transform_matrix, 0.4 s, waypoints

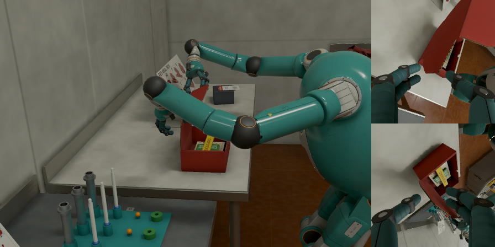R 571 -211 1006, -16 68 -72, -82 32 48, 45, tips 0 -31 145, 12 31 146, -12 31 146. L 572 198 1018, -11 -66 -75, -82 -37 44, 45, tips 0 31 145, 12 -31 146, -12 -31 147. Base. Camera 261 1567 1548, 19 -92 -35, -98 -18 -5
right matrix: -0.554 -0.817 -0.161 0.571 -0.666 0.318 0.675 -0.211 -0.500 0.481 -0.720 1.006; gripper: 0.045; thumb: 0.000 -0.031 0.145; index: 0.012 0.031 0.146; middle: -0.012 0.031 0.146
left matrix: 0.561 -0.821 -0.106 0.572 -0.659 -0.365 -0.657 0.198 0.501 0.438 -0.746 1.018; gripper: 0.045; thumb: 0.000 0.031 0.145; index: 0.012 -0.031 0.146; middle: -0.012 -0.031 0.147
base: 0.000 0.000 0.000

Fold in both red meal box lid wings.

right matrix: -0.704 -0.709 -0.051 0.573 -0.545 0.492 0.679 -0.173 -0.456 0.505 -0.733 0.984; gripper: 0.035; thumb: 0.000 -0.027 0.145; index: 0.012 0.026 0.146; middle: -0.012 0.027 0.146
left matrix: 0.696 -0.718 -0.019 0.575 -0.557 -0.522 -0.646 0.158 0.454 0.460 -0.763 0.993; gripper: 0.035; thumb: 0.000 0.026 0.146; index: 0.012 -0.027 0.146; middle: -0.012 -0.026 0.147
